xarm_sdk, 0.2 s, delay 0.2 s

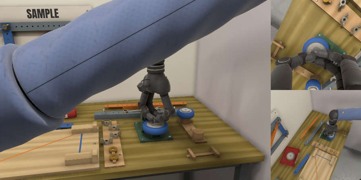R 415 -716 71, -1 -3 -100, 91 41 -2, 0, tips 0 -13 159, 15 12 160, -15 7 159. Base. Camera -316 -415 434, 91 -28 -30, -30 -96 -2
arm.set_servo_cartesian([415.0, -716.4, 71.3, -179.0, 1.4, 114.0])
arm.set_gripper_position(0)
arm.move_thumb(0.0, -12.6, 158.6)
arm.move_index(15.2, 11.8, 160.2)
arm.move_middle(-15.2, 6.5, 159.3)
base.move(0.0, 0.0, 0.0)

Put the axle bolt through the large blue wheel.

arm.set_servo_cartesian([408.8, -717.4, 69.7, -179.2, 1.9, 69.8])
arm.move_thumb(0.0, -11.4, 157.5)
arm.move_index(15.2, 6.7, 157.7)
arm.move_middle(-15.2, 6.4, 159.3)
base.move(0.1, -0.1, 0.0)
